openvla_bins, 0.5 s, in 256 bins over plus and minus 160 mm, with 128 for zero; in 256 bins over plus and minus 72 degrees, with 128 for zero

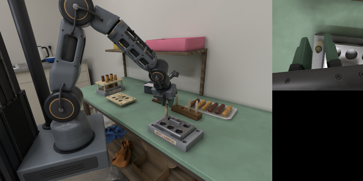R 147 56 703, 31 70 64, 82 14 -56, 26. Base. Camera 1155, -7 -94 -34

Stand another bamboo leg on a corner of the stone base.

189 107 144 130 147 133 97 128 128 128
